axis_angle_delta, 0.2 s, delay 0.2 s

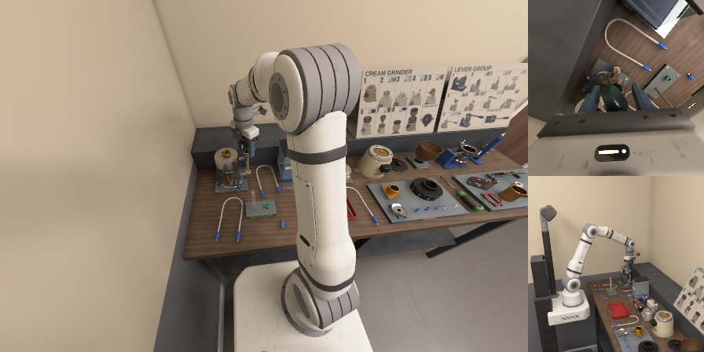R 567 144 187, 1 1 -100, -79 -61 -1, 57. Camera 2 140 656, 66 -8 -75, -12 -99 0

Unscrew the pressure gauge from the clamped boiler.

position: 0.0 0.0 0.1; rotation: 0.01 0.01 -1.00 48.9
